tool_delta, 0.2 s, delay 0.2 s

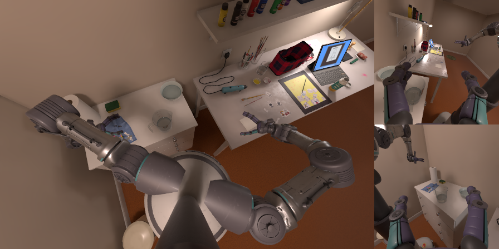R 247 590 234, -96 7 26, 27 2 96, 83, tips 0 -50 96, 8 49 97, -8 49 97. L -288 574 227, 91 8 41, 41 -16 -90, 74, tips 0 43 96, 8 -42 97, -8 -42 97. Camera 1782, 0 93 36, 100 0 0

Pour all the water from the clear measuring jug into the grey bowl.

R500500500 L534456554501483504473t500489500i500518500m500518500
